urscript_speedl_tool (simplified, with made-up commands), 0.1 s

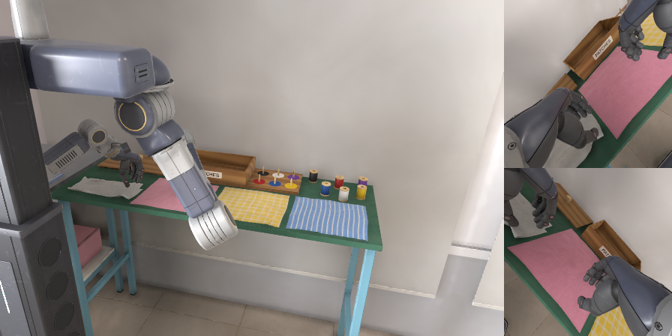R -209 564 1104, 0 100 2, -6 -2 100, 31, tips 15 24 125, 21 69 126, 4 70 126, -13 70 122, -27 72 109. L -393 564 1147, 1 100 2, -49 2 -87, 30, tips 15 -24 124, 21 -69 126, 4 -69 126, -12 -70 122, -28 -72 109. Base. Camera 631, 1 40 92, 100 -4 0

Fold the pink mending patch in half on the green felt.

right: speedl(in_tool([-0.093, 0.026, 0.016, 0.00, 0.01, 0.04]), a=5)
right: rq_move(173)
right: set_thumb([0.000, 0.000, 0.000])
right: set_index([0.000, 0.000, 0.000])
right: set_middle([0.000, 0.000, 0.000])
right: set_ring([0.000, 0.000, 0.000])
right: set_little([0.000, 0.000, 0.000])
left: speedl(in_tool([0.063, -0.067, 0.023, -0.01, -0.02, -0.04]), a=5)
left: rq_move(175)
left: set_thumb([0.000, 0.000, 0.000])
left: set_index([0.000, 0.000, 0.000])
left: set_middle([0.000, 0.000, 0.000])
left: set_ring([0.000, 0.000, 0.000])
left: set_little([0.000, 0.000, 0.000])
set_base([0.000, 0.000, 0.00])
